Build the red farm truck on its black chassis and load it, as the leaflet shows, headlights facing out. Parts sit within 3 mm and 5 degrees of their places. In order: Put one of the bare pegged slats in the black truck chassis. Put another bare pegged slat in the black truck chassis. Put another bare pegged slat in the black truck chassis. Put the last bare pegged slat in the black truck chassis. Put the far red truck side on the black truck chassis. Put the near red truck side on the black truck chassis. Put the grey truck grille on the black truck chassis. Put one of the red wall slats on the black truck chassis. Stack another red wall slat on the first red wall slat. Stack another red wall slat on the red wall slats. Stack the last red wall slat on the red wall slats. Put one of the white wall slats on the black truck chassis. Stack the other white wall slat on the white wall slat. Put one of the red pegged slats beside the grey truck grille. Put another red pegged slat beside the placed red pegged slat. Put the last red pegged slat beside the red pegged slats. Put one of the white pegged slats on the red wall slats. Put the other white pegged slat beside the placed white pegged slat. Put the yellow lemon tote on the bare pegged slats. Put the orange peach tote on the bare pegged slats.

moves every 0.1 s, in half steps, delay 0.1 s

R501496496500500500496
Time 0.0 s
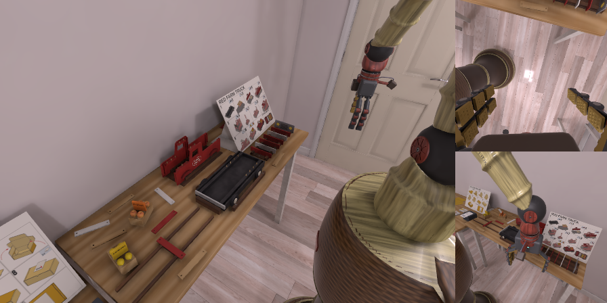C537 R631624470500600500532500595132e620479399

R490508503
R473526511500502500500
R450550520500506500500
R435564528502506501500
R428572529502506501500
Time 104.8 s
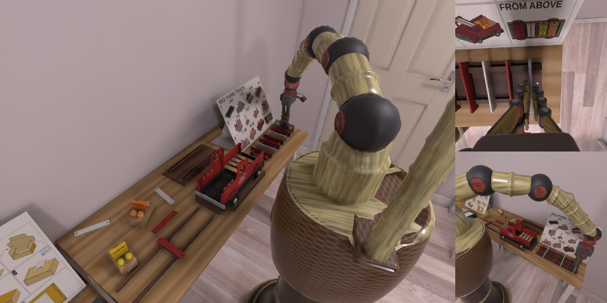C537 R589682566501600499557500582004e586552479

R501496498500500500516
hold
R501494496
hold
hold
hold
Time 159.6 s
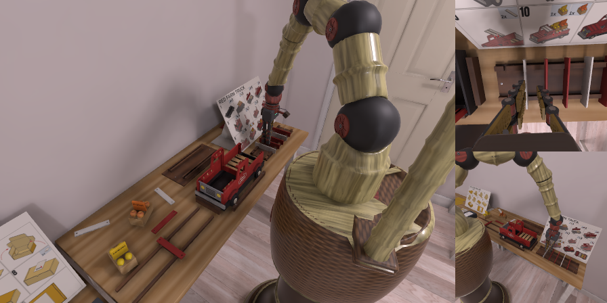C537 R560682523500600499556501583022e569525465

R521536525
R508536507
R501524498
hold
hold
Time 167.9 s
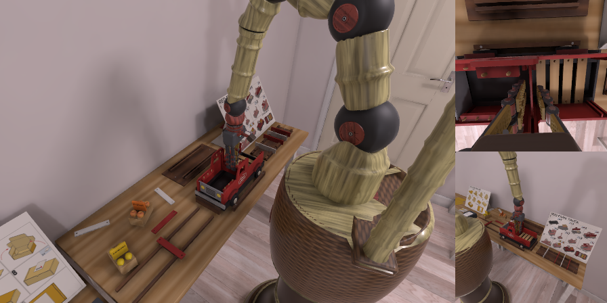C537 R511668458500600500556500583022e535501429

R511424510
R533454539
R553494570
R568524588
R569530593
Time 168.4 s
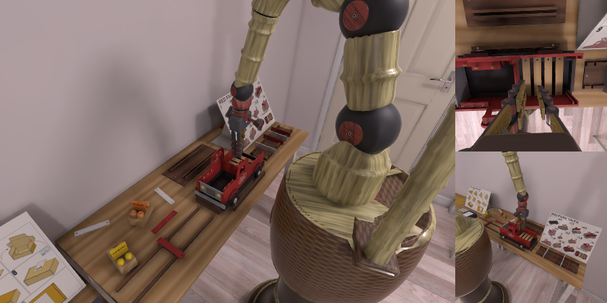C537 R520661470500600499556501583022e544497432

R567528590
R567526586
R568524584
R569526586
R568528588
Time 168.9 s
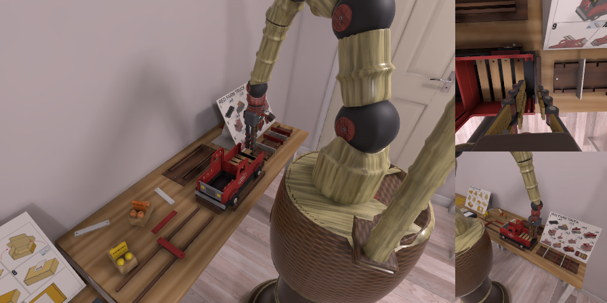C537 R538669495500600499556501583022e554506447

R568528588
R568526588
R568526588
R567526586
R566526588
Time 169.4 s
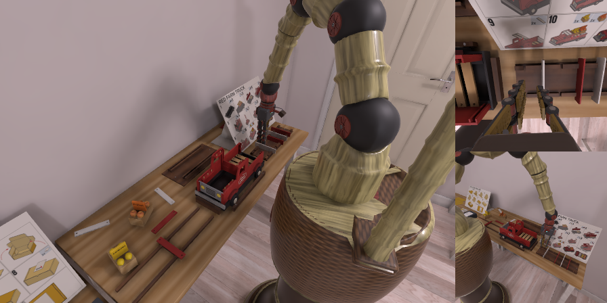C537 R553676515500600499556501583022e565518460

R566526588
R566526583
R556528569
R543528552
R522534527
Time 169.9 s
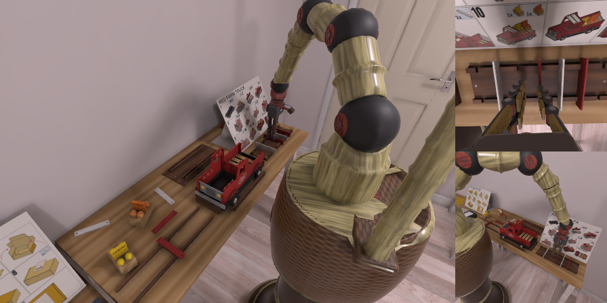C537 R568684535500600499556501583022e574532469

R509536510
R501526498
hold
hold
hold
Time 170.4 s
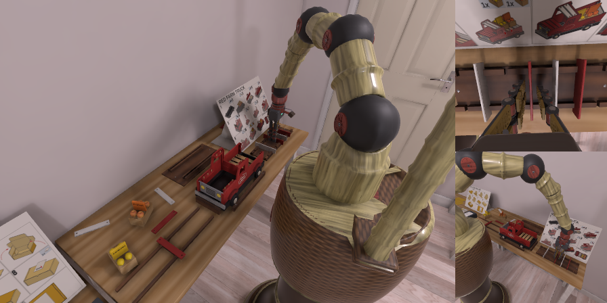C537 R569689537500600499556500583022e574537471

hold
hold
R501496496502500501478
hold
R501496496
hold
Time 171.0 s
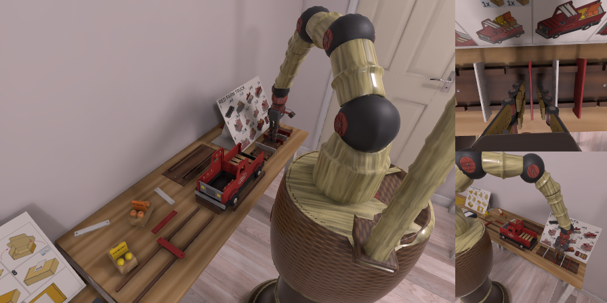C537 R569689536500600500556500583019e574537471

hold
hold
hold
hold
R501492498
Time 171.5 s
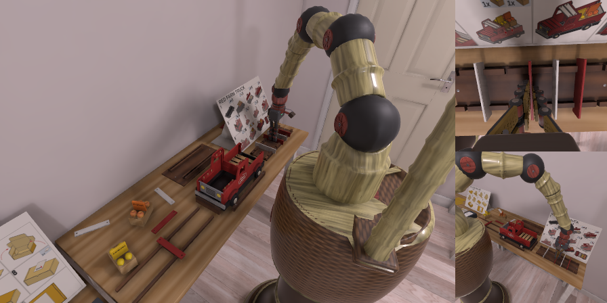C537 R569689537500600500556500583004e574537471

R501474498
R498454493
R484444473
R466446447
R450452427499500502500
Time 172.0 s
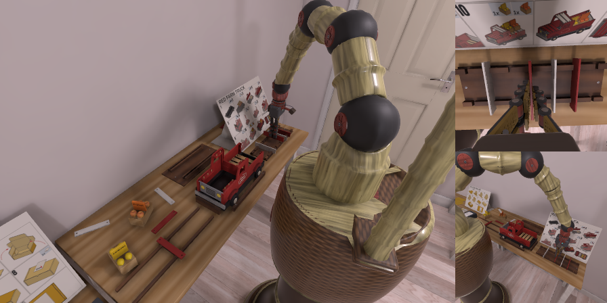C537 R567681534500600501556499583004e572527466

R441454417
R438456412499500502500
R438456412499500502500
R438456412499500504500
R438456412499500504500
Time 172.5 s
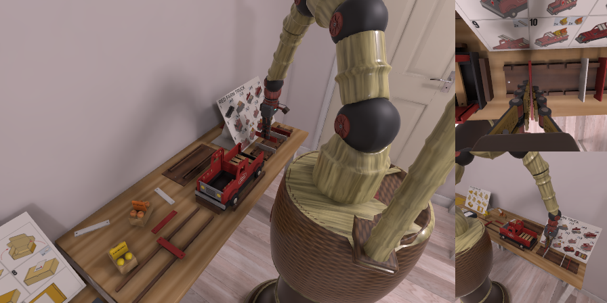C537 R551670513499600502556499583004e564511454

R438456412
R438456412501500503500
R438456412
R438456412499500504500
R438456412499500504500
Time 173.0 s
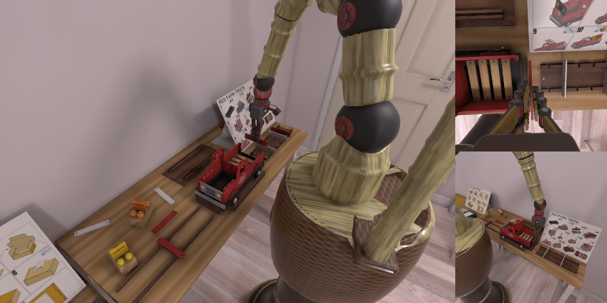C537 R536660491497600503556499583004e555498439

R438456414
R436456413
R436456411499498504500
R438458414
R444462418499500504500
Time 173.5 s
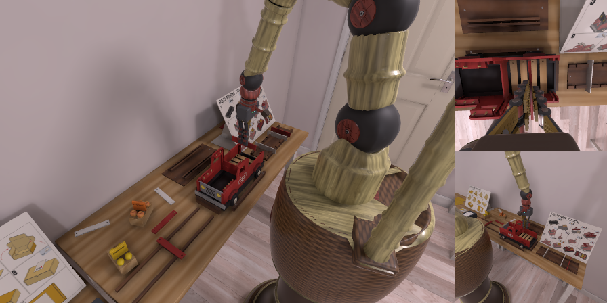C537 R520649469495600504556499583004e549487422

R457478438
R471494458499500502500
R486502480
R496500494
hold
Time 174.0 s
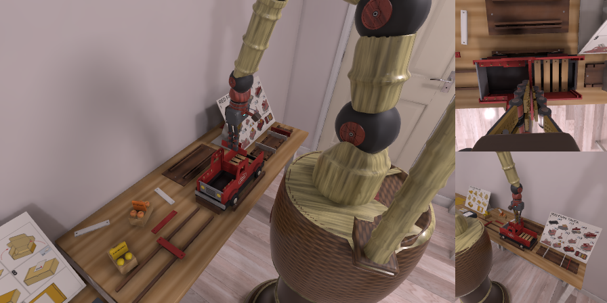C537 R511646457495600504556499583004e546485416

hold
hold
hold
R501502498
R501508498
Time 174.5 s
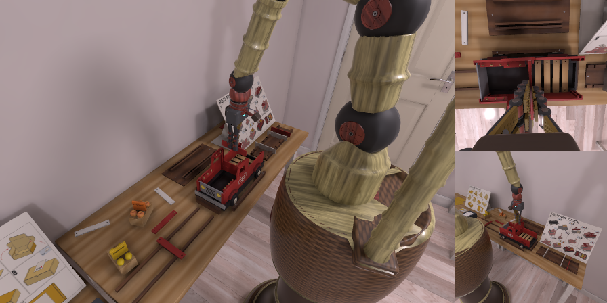C537 R511647458494600504556500583004e546485416

R503512499
R503510497
R506504496
R506502494
R506504494499500497500
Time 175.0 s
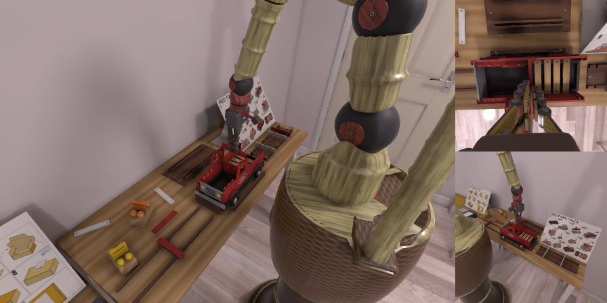C537 R512649458494600504556500583004e545487417

R503510497498500495500
R496516501495500492500
R493520502493500491500
R496534501496500494500
R501544498
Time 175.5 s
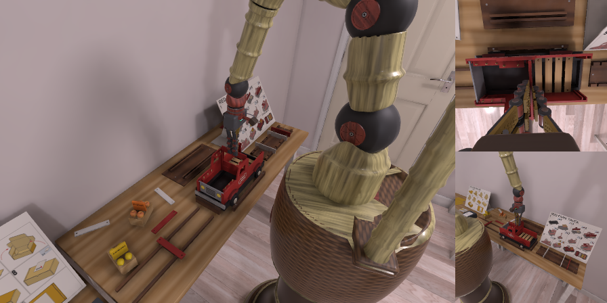C537 R511655458500600499556500583004e540492422

R504546495
R503538497
R501528498
R501520496
R501508498
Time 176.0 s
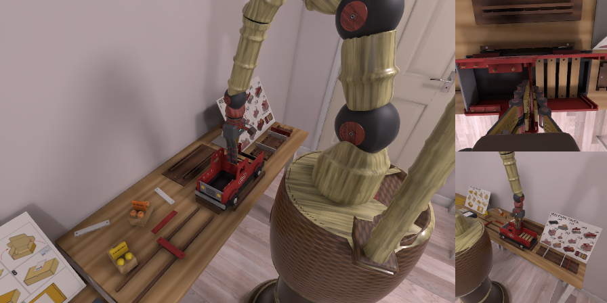C537 R511665458500600500556500583004e537499427

hold
hold
hold
R501498498500500500516
hold
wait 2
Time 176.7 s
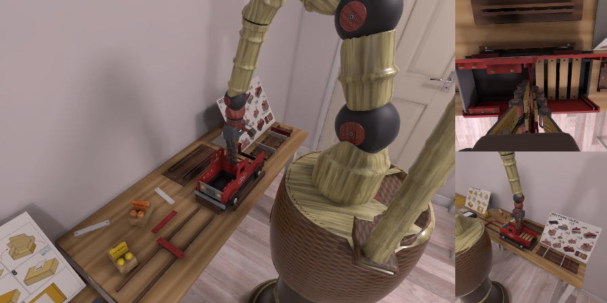C537 R511665458500600500556500583005e537499427

hold
hold
hold
hold
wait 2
R501476496
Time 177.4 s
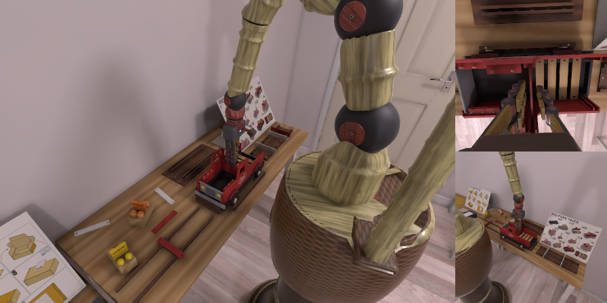C537 R511665458500600500556500583022e537499427

R504454499
R512436513
R526442528
R542468555
R558502576
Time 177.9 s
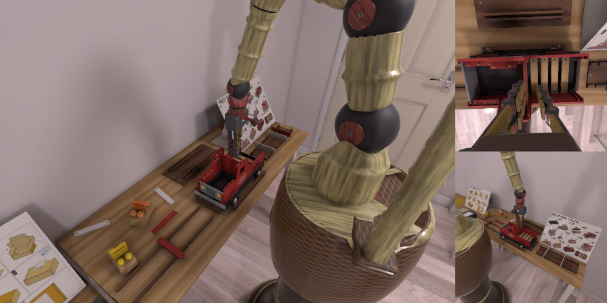C537 R515654464500600500556500583022e544492425

R566522588
R567526590
R566524588
R567524586
R567524586
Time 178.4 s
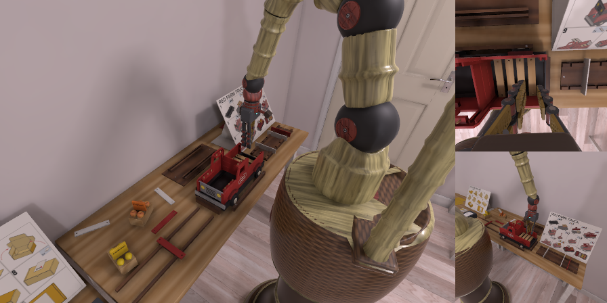C537 R532661486500600499556501583022e553500440

R567524586
R566524588
R566524588
R566524588
R565524585
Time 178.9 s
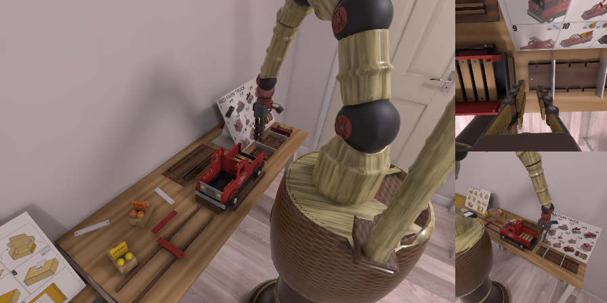C537 R548668509500600499556501583022e562510453

R564524587
R566524588
R567524586
R567524586
R565524585
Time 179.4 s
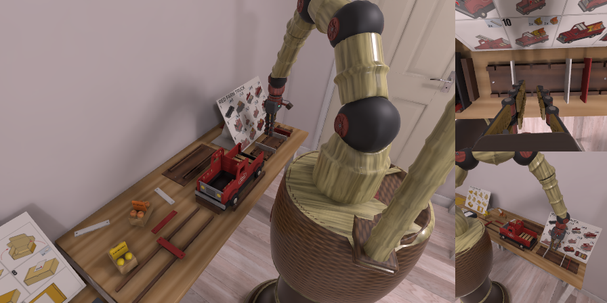C537 R566675534500600499556501583022e572524465

R565524585
R564522587
R562524582
R552526568
R538530548
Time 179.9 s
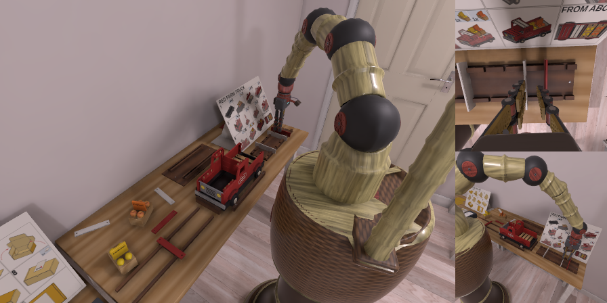C537 R580682553500600499556501583022e581542475

R521534525
R507536509
R501524498
R499508497
hold
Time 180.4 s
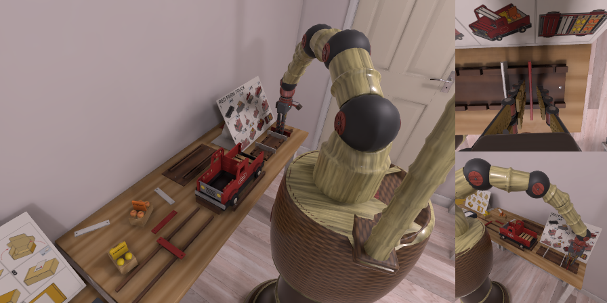C537 R582689557500600499556500583022e583550477

hold
R501496496
hold
hold
R501496496
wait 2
R501494496502500501478
hold
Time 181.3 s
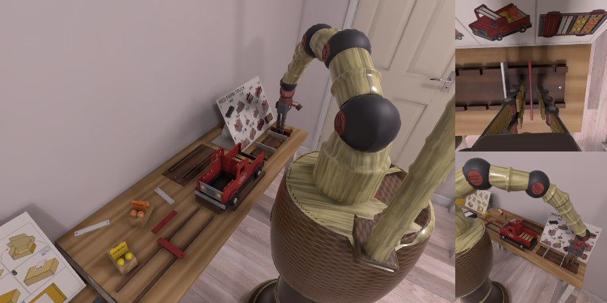C537 R583689556500600500556500583022e583550477

hold
hold
hold
hold
hold
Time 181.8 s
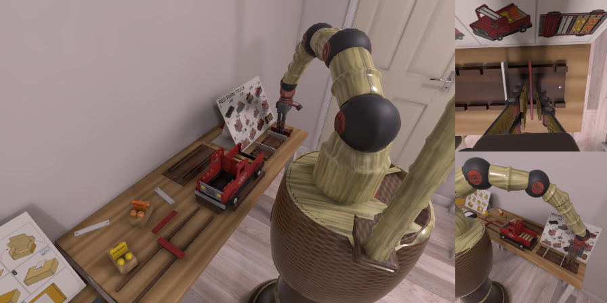C537 R583689556500600500556500583005e583550477

hold
hold
hold
R501484496
R501464496
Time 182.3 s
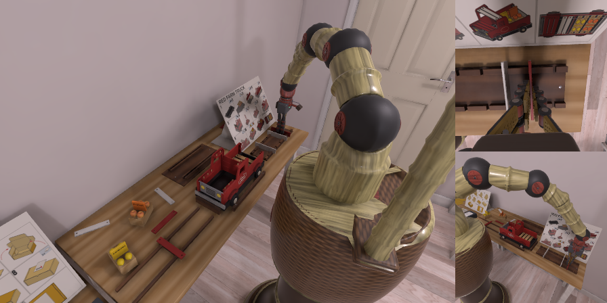C537 R583689556500600500556500583004e583549477

R491448484
R474448459
R455456435
R443460418499500502500
R436462411
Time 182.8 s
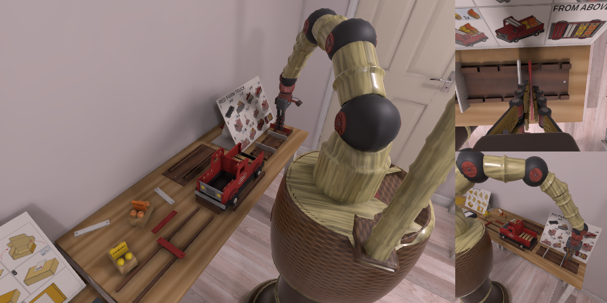C537 R575678545500600501556499583004e578533470

R437462409
R437464409499500502500
R437464409
R437464409499500504500
R437462409
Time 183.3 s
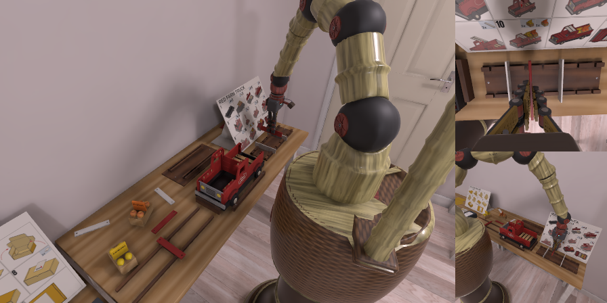C537 R560670525499600502556499583004e569515459

R437462409
R437464409499500502500
R436464411
R437464409499500504500
R437462409
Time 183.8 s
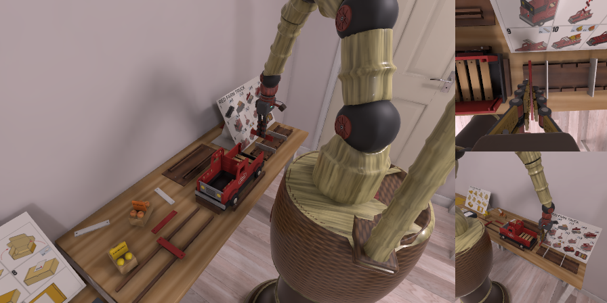C537 R544661503498600503556499583004e560502445

R439462410
R436464411499500502500
R436464411501500503500
R437464409
R437462409499498504500
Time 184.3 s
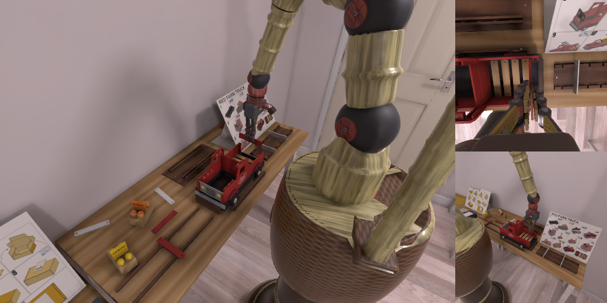C537 R528653480496600504556499583004e552491429

R436462411499498504500
R438464414
R448474426
R462492446
R479502469
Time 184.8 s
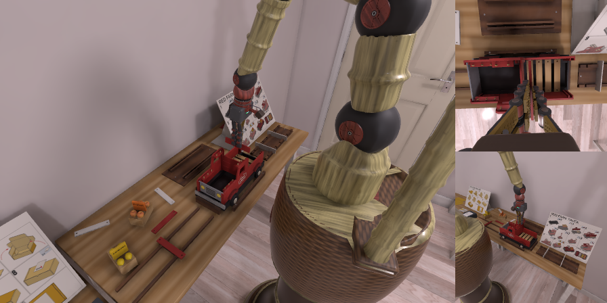C537 R513645460495600505556499583004e547485416

R492504487499500502500
hold
hold
hold
R501502498
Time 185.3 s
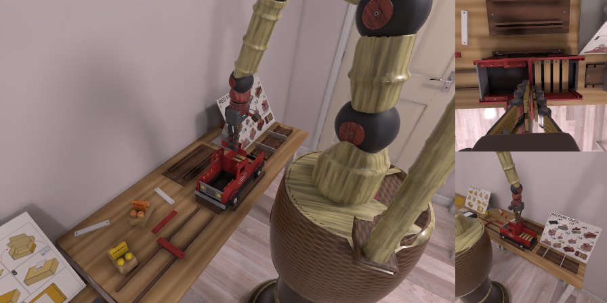C537 R511646457494600504556500583004e547485415

R501508498
R503510499
R503508499
R506504496
R506502494
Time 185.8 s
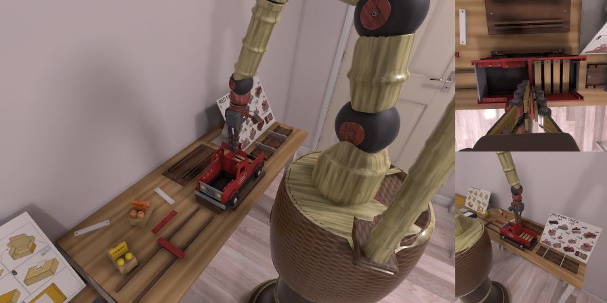C537 R511649458494600504556500583004e546487417

R506504496498502499500
R501510496497502497500
R498516499495500492500
R496520501493498489500
R497524501
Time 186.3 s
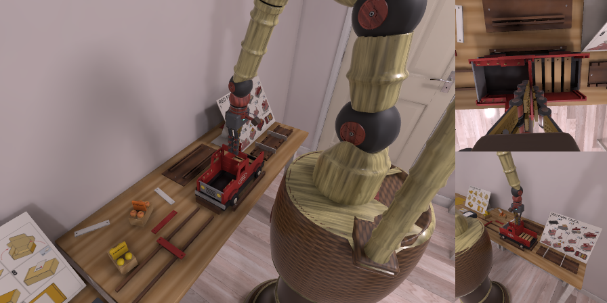C537 R512652457498600501556500583004e542490420

R498524499
R503520497
R503514497
hold
hold
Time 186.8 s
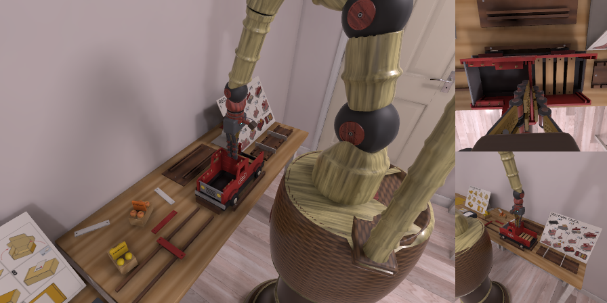C537 R511658458500600500556500583004e540494423

hold
hold
R501498498500500500516
hold
hold
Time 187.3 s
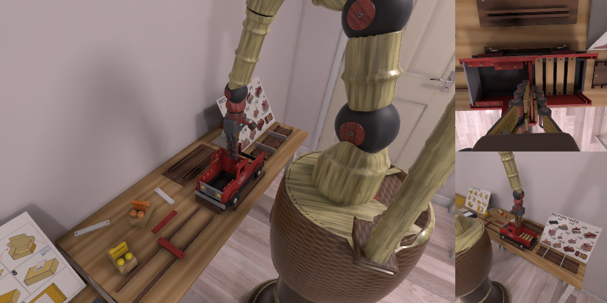C537 R511658458500600500556500583005e540494423

hold
hold
hold
hold
hold
R501474496
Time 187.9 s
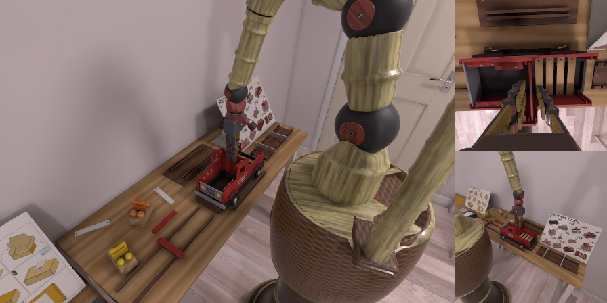C537 R511658458500600500556500583022e540494423

R503452499
R514438516
R529446532
R545480557
R556522574
